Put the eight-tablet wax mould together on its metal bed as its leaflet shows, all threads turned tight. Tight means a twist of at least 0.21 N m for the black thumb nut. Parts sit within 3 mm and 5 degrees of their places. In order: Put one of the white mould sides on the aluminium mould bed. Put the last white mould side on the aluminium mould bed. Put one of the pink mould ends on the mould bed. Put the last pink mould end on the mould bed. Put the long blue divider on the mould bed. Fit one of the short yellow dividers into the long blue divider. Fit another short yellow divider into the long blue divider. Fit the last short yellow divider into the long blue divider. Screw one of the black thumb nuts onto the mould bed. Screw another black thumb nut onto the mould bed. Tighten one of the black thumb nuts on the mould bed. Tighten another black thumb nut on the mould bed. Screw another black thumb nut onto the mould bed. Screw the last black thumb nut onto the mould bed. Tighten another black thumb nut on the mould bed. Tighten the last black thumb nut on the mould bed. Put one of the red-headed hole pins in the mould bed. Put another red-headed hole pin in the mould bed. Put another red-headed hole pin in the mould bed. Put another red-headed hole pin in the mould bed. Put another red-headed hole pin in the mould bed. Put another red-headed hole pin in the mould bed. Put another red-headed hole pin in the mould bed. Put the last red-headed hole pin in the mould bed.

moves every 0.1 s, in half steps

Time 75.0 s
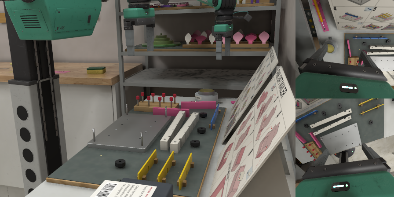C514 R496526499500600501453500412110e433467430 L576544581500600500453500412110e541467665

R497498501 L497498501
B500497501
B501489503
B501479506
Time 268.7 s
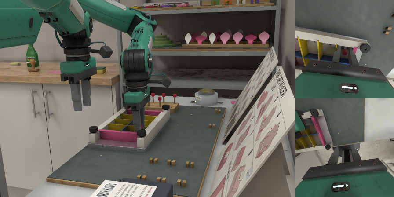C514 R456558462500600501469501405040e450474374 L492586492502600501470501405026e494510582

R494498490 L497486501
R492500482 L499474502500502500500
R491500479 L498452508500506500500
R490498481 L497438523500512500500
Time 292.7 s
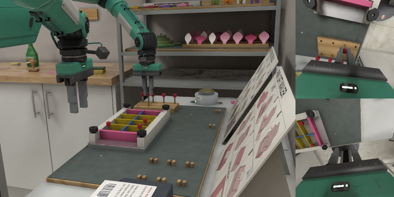C514 R455558458500600501469501405040e447473370 L499577577500600499405500531013e452475643

L480430462
L467448430
L460470410
L458490405e564520462
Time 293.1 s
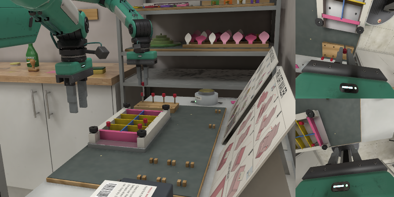C514 R454558458500600501469501405040e446473370 L493566565500600499405501531013e455475642

L456500401e576520452
L456498401e576530443
L453498402e576536434
L453498402
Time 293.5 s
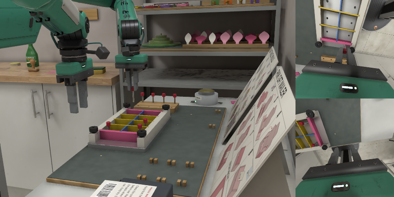C514 R455558458500600501469500405040e447473370 L484566543500600500405500530013e471481630

L453498402500500500500
L453500402
L456510405
L461524413e555546407
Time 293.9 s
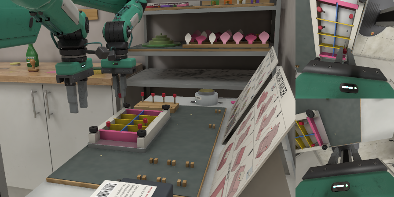C514 R455558458500600501469501405040e447473370 L474567522500600500405500530013e486491611

L472542442e533540431
L486554472
L493546492
L496528498
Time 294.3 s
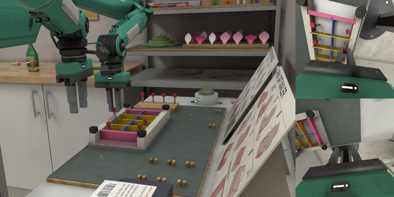C514 R455558458500600501469501405040e447473370 L471577514500600500405500530013e490498601

L497512501
hold
hold
hold
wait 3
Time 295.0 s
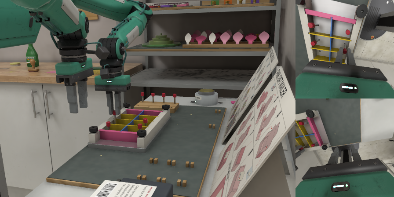C514 R455558458500600501469501405040e447473370 L470579514500600500405500531013e490499601

L499498502
hold
hold
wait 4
L498506499
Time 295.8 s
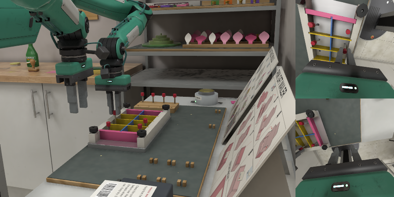C514 R455558458500600501469501405040e447473370 L471579514500600500405500531013e490499601

L497512496499500502500
L497514496
L498514499
L497516501
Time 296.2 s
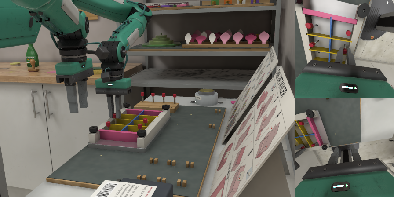C514 R455558458500600501469501405040e447473370 L471582514499600499405499531013e490501601

L497514501
hold
L498500499
hold
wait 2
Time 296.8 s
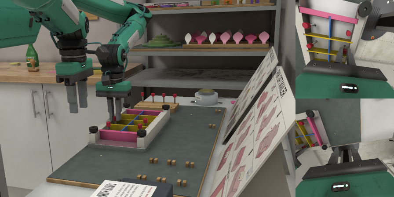C514 R455558458500600501469501405040e447473370 L471584514499600500405499531013e489502601

L498498499498500499517
hold
hold
hold
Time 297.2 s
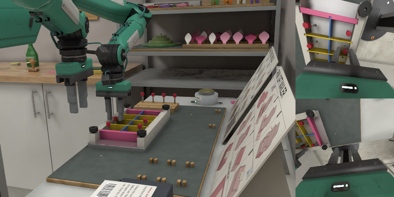C514 R455558458500600501469501405040e447473370 L471584514500600499405500531030e489502601

L498496499
L498486499
L500476504
L519472528
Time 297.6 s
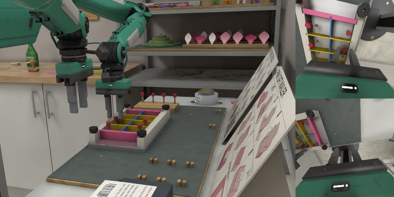C514 R455558458500600501469501405040e447473370 L471581514500600499405500531030e489500602

L539474553
L554482572
L561492581501500498497e463454569
L563498584e462454561
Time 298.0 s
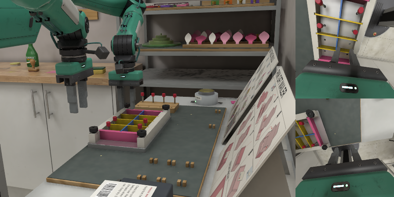C514 R454558458500600501469501405040e447473370 L482578528500600499405500531027e482491616

L566498584
L566498584
L565498585
L563498584
